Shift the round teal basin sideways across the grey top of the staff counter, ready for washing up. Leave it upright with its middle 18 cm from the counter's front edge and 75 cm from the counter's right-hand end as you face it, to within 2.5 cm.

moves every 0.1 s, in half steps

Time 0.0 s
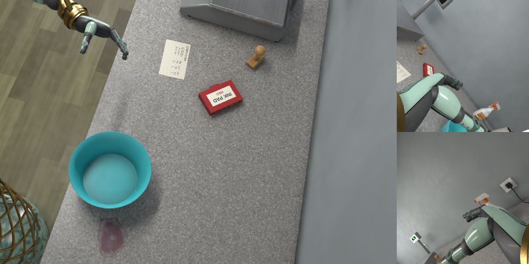C564 R479738275534495594594493465081t513490603i518589604m503590605e393768248 L486747408519485403404478484081t513510603i518411604m503411605e400744450

R497500500 L497500500t500499500i500501500m500501500
L495500496501500498500t500491501i500509501m500509500
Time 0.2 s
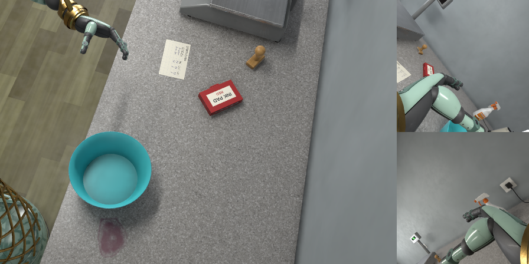C564 R479738275534495594594493465081t513490603i518589604m503590605e393768248 L486747408519485403404479484081t513509604i518412605m503411605e400743450

L495504494505502496500t500489501i500513501m500512500
L491510488512504491500t500485501i500514501m500512500
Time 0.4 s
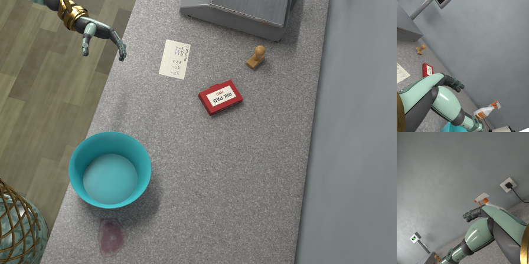C564 R479738275534495594594493465081t513490603i518589604m503590605e393768248 L486748407518487402403481485068t513501604i518422605m503420605e401743450

L488516479518506486500t500488500i500512500m500512500
L486520472525508484500t500488500i500511500m500512500
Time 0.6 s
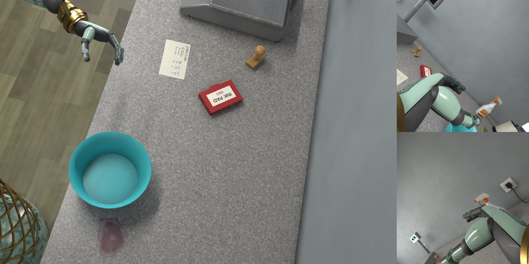C564 R479738275534495594594493465081t513490603i518589604m503590605e393768248 L485750404515494401402488486054t513494605i518429606m503426605e401743450

L484524468529510482500t500488500i500510500m500512500
L484526465530510480500t500498500i500500499m500501500
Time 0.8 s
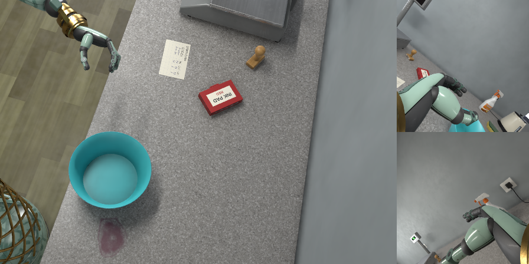C564 R479738275534495594594493465081t513490603i518589604m503590605e393768248 L483753401511504401401496489041t513487605i518435606m504434605e402743450

L484526465530510480500t500489498i500506499m500503499
L484526465530512480500t500498500i500504500m500504500
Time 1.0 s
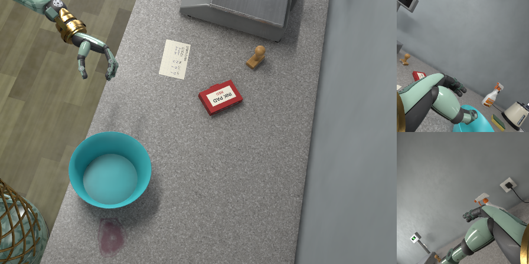C564 R479738275534495594594493465081t513490603i518589604m503590605e393768248 L481756397508515401400505493037t513484604i518435605m503433605e402743450

L482526464530512480500t500497500m500505500
L482526464528510479500m500504500
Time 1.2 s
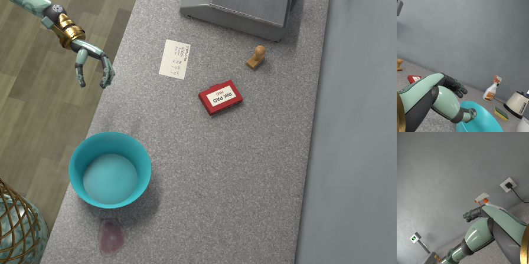C564 R479738275534495594594493465081t513490603i518589604m503590605e393768248 L480760393505526404401513498034t513484604i518438605m504437605e403742449

L482526464528510479500t501487498i500508499m500503499
L482526464530510480500t500499500i500501500m500501500
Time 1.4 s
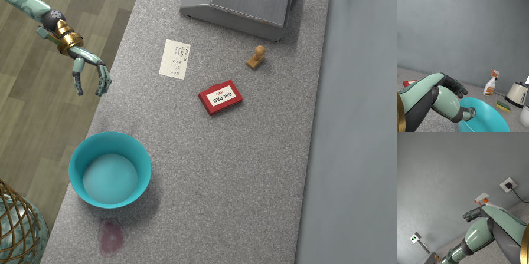C564 R479738275534495594594493465081t513490603i518589604m503590605e393768248 L478763389504536407402521504026t513479604i518442605m504438605e404742449

L482526464530510480500i500499500
L484526465530512480500
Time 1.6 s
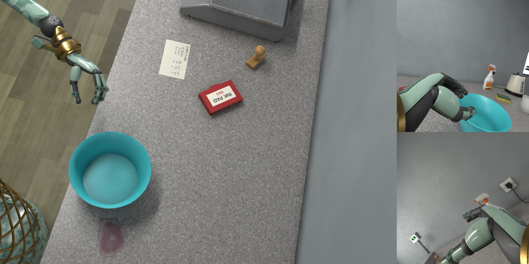C564 R479738275534495594594493465081t513490603i518589604m503590605e393768248 L476766385504546411404528510029t513481604i518440605m504438605e405741449

L484526465530512480500
L487528465530510480500
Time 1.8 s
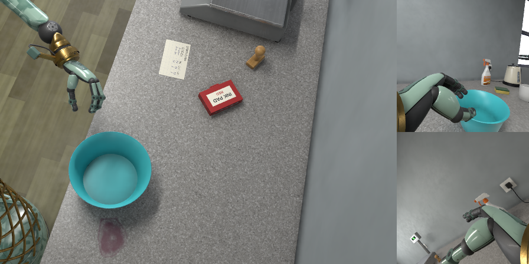C564 R479738275534495594594493465081t513490603i518589604m503590605e393768248 L475770381504556417407533518031t513482604i518439605m504438605e407740449

L487530465530510480500
L487528465528510479500
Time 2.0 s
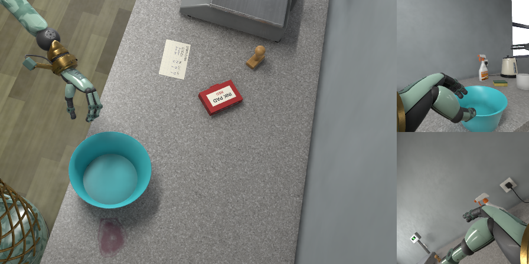C564 R479738275534495594594493465081t513490603i518589604m503590605e393768248 L474773377506565424411538526031t513482604i518439605m504438605e409739448

L488528466528510479500
L490526470526508482500
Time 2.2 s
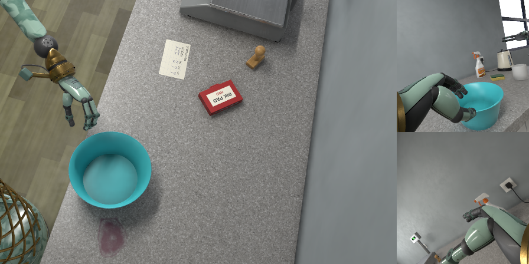C564 R479738275534495594594493465081t513490603i518589604m503590605e393768248 L473777373508572431415541533031t513482604i518439605m504438605e412739447

L492522477521508486500
L495516484514506491500
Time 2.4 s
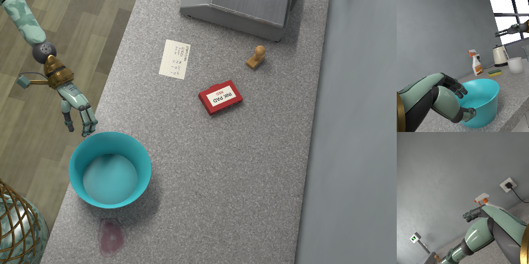C564 R479738275534495594594493465081t513490603i518589604m503590605e393768248 L473779371510577436418543538031t513482604i518439605m504438605e415738446

L496510492509502494500
L495504496505502496500
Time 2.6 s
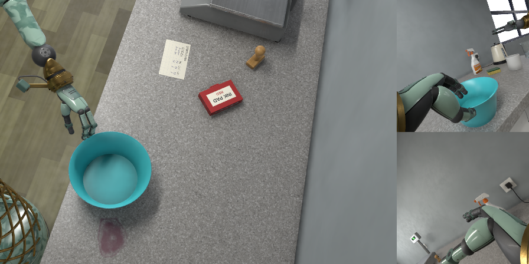C564 R479738275534495594594493465081t513490603i518589604m503590605e393768248 L473780370511578439419543540031t513482604i518439605m504438605e416738446

hold
hold
L498500503
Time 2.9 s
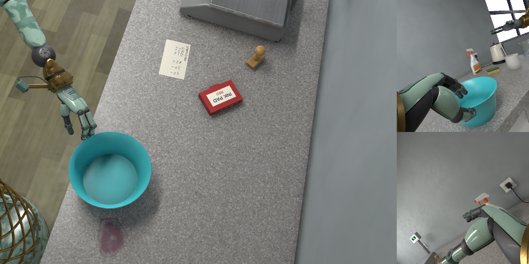C564 R479738275534495594594493465081t513490603i518589604m503590605e393768248 L473780370511579439419543541031t513482604i518439605m504438605e416738446

hold
hold
L496500505
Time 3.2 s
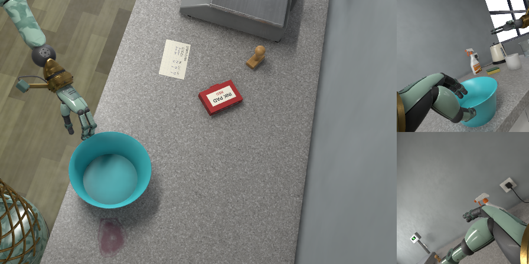C564 R479738275534495594594493465081t513490603i518589604m503590605e393768248 L473780370511579439419543541031t513482604i518439605m504438605e416738446

hold
hold
L497500500t500499500i500501500m500501500
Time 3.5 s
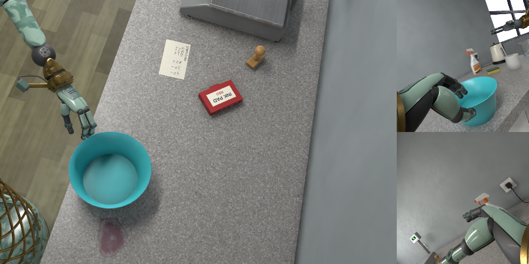C564 R479738275534495594594493465081t513490603i518589604m503590605e393768248 L472780370511578439419543541031t513482604i518439605m504438605e416738446

L499508494t500495500i500505500m500505500
L500516487498500499500
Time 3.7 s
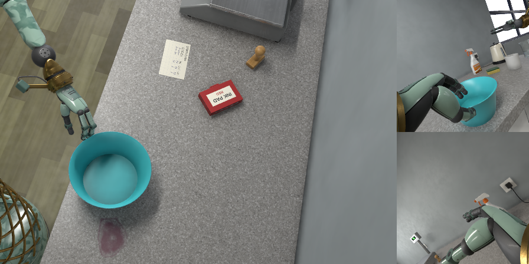C564 R479738275534495594594493465081t513490603i518589604m503590605e393768248 L473781370511579439419543541029t513481604i518440605m504439605e417738446

L504528478i500505500m500505500
L504538471t500496500i500505500m500505500
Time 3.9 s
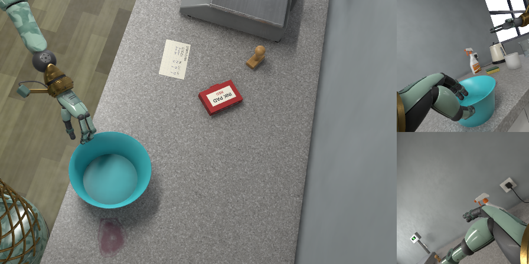C564 R479738275534495594594493465081t513490603i518589604m503590605e393768248 L473784367511578439420543541022t513478604i518444605m504443605e419742445

L504540471t500496500i500505500m500505500
L502534474i500505500m500505500
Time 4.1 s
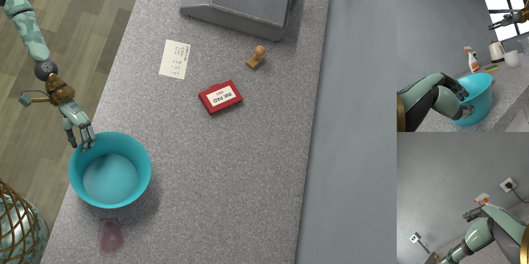C564 R479738275534495594594493465081t513490603i518589604m503590605e393768248 L474788363511578439420543541017t513476604i518447605m504446605e423746443

L500522483t500496500i500505500m500505500
L499512492t500496500i500506500m500505500
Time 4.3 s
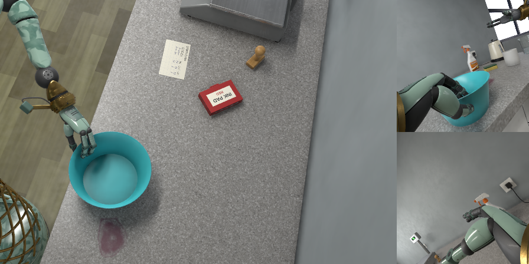C564 R479738275534495594594493465081t513490603i518589604m503590605e393768248 L474791361511578439419543541013t513474604i518449606m504449605e425749442

L497506498t500496500i500506500m500505500
Lt500496500i500506500m500505500
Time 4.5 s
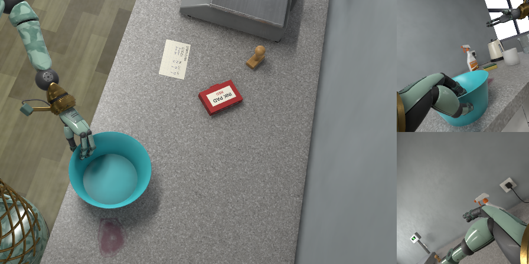C564 R479738275534495594594493465081t513490603i518589604m503590605e393768248 L474792361511578439420543541007t513472604i518453606m504452605e425750442

Lt500496500i500506500m500505500
Lt500496500m500505500
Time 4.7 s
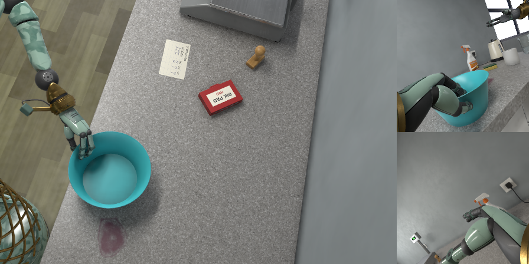C564 R479738275534495594594493465081t513490603i518589604m503590605e393768248 L474792361511578438420544541003t513470605i518455606m504454605e425750442

L499500502i500502499
Lt500493498i499507498m500501499
